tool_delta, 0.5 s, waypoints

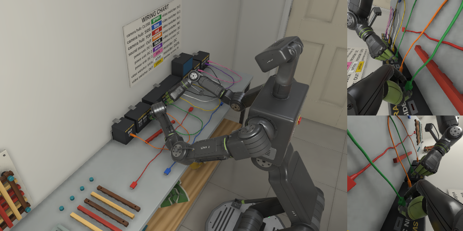R -43 1019 1421, -57 76 33, -50 0 -86, 6, tips 17 33 124, 16 62 126, 7 45 63, -10 44 55, -22 42 51. L -130 1019 1283, -58 74 34, -55 -4 -84, 6, tips 17 -32 124, 18 -62 126, 7 -45 62, -10 -43 56, -22 -42 51. Base. Camera 1911, -1 62 78, 100 1 0

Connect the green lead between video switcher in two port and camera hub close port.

R490499507500499500494t500528488i505472488m500500500r500500500l500500500 L491503507500499500494t500472488i503528487m500500500r500500500l500500500 B500500500
